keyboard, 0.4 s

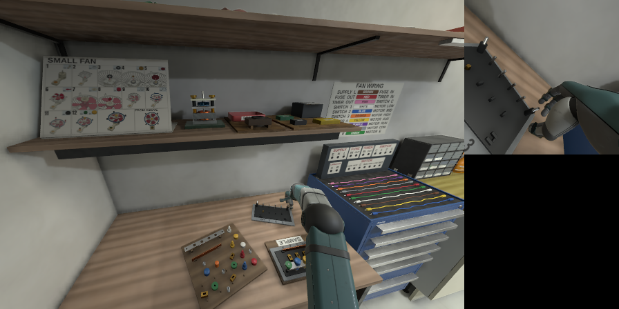R 356 666 761, 16 99 3, 6 -4 100, 36, tips 15 26 125, 22 89 126, 4 67 125. Base. Camera 737, 0 39 92, 100 0 0

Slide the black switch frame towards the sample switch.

> r1 x22 index -1 -19 -1
